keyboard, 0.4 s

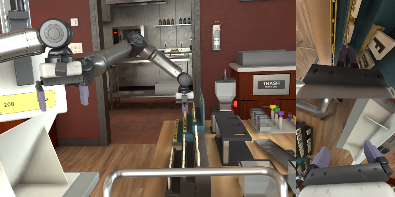R -223 151 760, 0 100 0, -89 0 -46, 94. L 183 396 1615, 0 100 0, 99 0 -12, 5. Base. Camera 508, -1 19 98, 100 5 0

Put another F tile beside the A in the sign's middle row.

L> f4 z13
